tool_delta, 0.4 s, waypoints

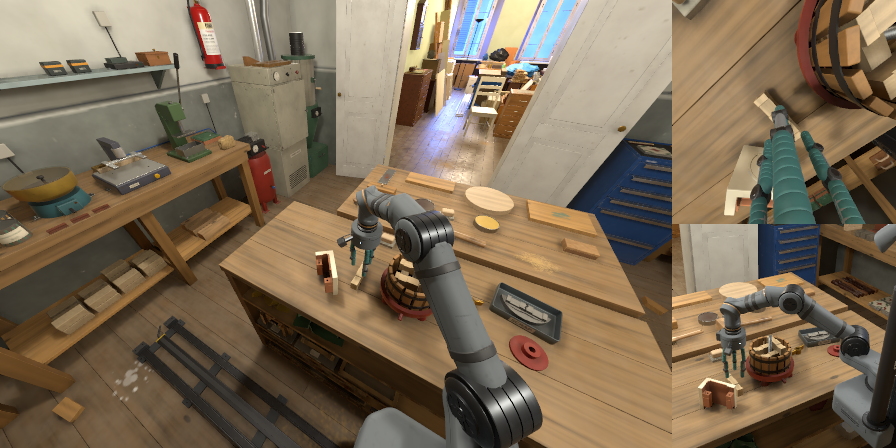R 100 674 536, 0 100 0, 90 0 -43, 56. Base. Camera 761, 0 66 75, 100 0 0

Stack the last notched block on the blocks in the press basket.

R502501557500501505500
